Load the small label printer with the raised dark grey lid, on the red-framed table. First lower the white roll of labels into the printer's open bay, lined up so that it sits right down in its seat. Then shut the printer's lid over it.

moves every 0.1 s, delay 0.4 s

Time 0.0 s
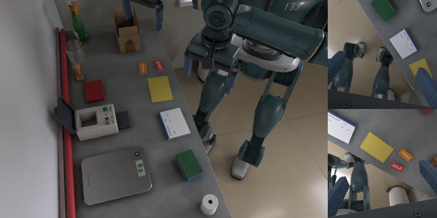C552 R486639443500600501414500551110e476602515 L533638376500600500414500551110e604598355

hold
R499502500
R497508500500501500500
R494518499
R491530497501502500500
R491541495501503500500
R494550493
R499554490e490557490
R505553487499499501500e493559486
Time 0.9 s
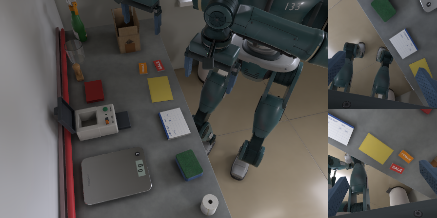C552 R484644443500600501414500552110e475606514 L533638376500600500414500551110e604598355

R512549485499498501500e497553484
R515542485498498501500e501544485
R516533486498498501500e502535486
R514524489498498500500e503527489
R509513492
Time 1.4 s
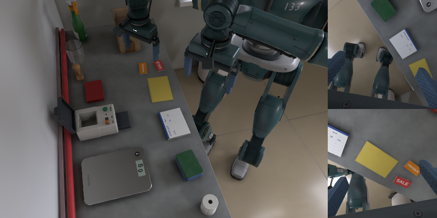C552 R483670438500600502415499553110e471629510 L533639376500600500414500551110e604598355

R504505497499499500500
hold
hold
hold
R505501488499500500460e498508484 L510495499
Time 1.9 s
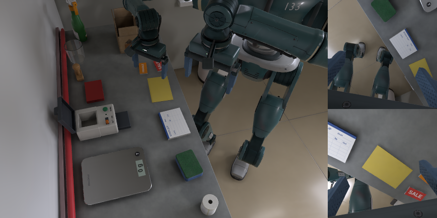C552 R490684432499600499414500550110e471646503 L533638376500600500414500551110e604598355

R511501474e495516467 L522488498
R517501460498499501500e494519451 L534481497e532482492
R519501454497498502500e494513445 L540478497e538479493
R521501450497498502500e495506442 L544477498e540484493
R521501449497499501500e497498444 L542478497e539486496
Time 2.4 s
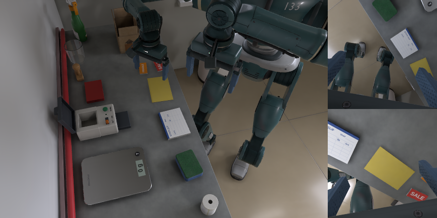C552 R491684429499600498413500550104e471647501 L535637376500600500414500551110e605598354

R522501449497499501500e499492447 L533482497e533484500
R522501450496498501500e502487449 L523487499e523488502
R521502449496498501500e506488451 L512494500
R521502449496499501500
R521502448496499501500 L500500500
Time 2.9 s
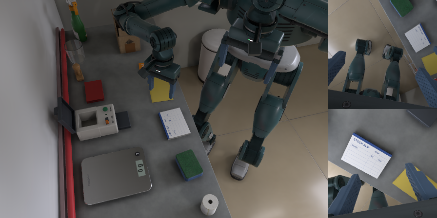C552 R502685404496600494412500548070e469653473 L556626374499600500414499551110e624589351

R521502449497499501500
R521501449497498501500
R522502449496498501500
R522502449496498500500
R521502449496499500500
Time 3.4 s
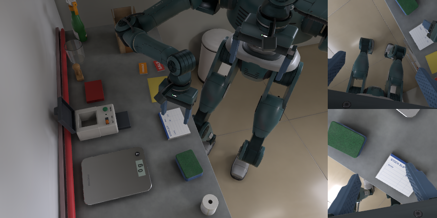C552 R513686378493599488411499545070e474649447 L560624374500600500414500551110e630586351

R521504449496499501500
R522507449496498501500
R521512450496498501500
R520517452496499501500e541500473
R519525455496499501500e543503476
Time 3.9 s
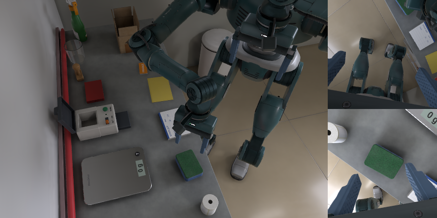C552 R524686352492598483410500543070e488647425 L560624374500600500414500551110e630586351

R517530460497498500500e544504480
R512527469497498500500
R509521479
R505513489498500500500
hold
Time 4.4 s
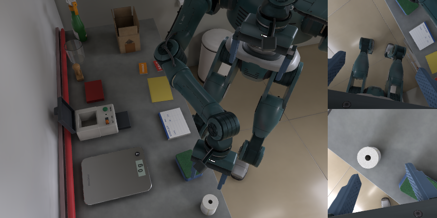C552 R535695327489597477409499540070e509645410 L560624374500600500414500551110e630586351

R500502500 L500500500
hold
hold
hold
R500508500
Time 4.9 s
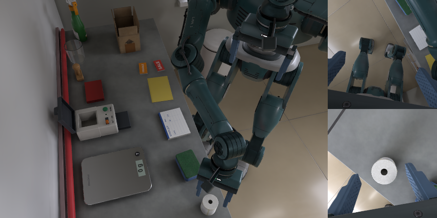C552 R538702319489596475408500539070e522645405 L560624374500600500414500551110e630586351

R499516499
R499520499
R499518499
R500514499
R500509499
hold
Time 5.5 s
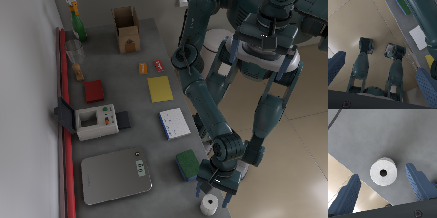C552 R538705319489596475408500539070e522646405 L560624374500600500414500551110e630586351

R500501500
hold
R500500500500500500462
hold
R500501500
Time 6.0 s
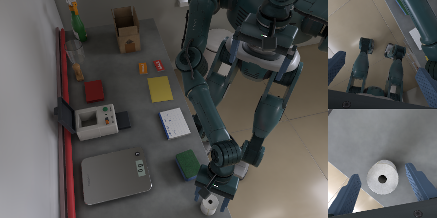C552 R537711319489596475408500539070e525648405 L560624374500600500414500551110e630586351

hold
hold
hold
hold
hold
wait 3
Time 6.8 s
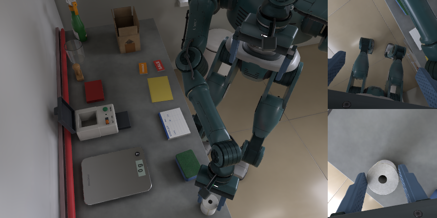C552 R537711319489596474408500539048e525648405 L560624374500600500414500551110e630586351

hold
R499486501
R497472503500501500500
R492459507500503500500
R485458513500504500500
R474466521500507500500
R465480530501510500500e458503521
R459490535501511500500e457508526
